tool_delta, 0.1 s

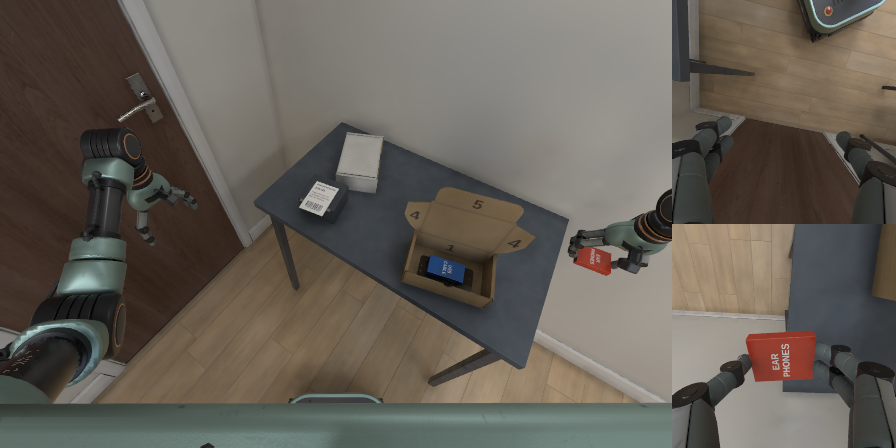R 600 596 324, 9 98 16, -88 0 48, 65, tips 0 -43 145, 12 39 147, -12 39 147. L -412 593 423, 0 100 0, -44 0 -90, 115, tips 0 67 145, 12 -65 147, -12 -65 147. Base. Head 0 55. Camera 1523, 0 82 57, 100 0 0

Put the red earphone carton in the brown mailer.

R544542489498501494485t500509499i500492499m500492499 L499499501500500500501t500501500i500500500m500500500 B500500500 E500500
